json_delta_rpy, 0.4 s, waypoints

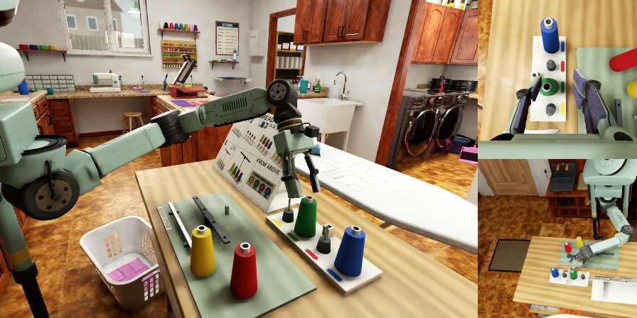R 789 -206 158, 1 -50 -86, -100 -2 0, 56. Base. Camera 383 -638 448, 42 83 -36, 89 -45 2

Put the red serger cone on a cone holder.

{"arm": {"position": {"x": -150.6, "y": -54.6, "z": 8.9}, "rotation": {"roll": 0.2, "pitch": 0.0, "yaw": 0.5}, "grip": 0.52}, "base": {"forward": -0.2, "left": 0.1, "turn_left": 0.0}}
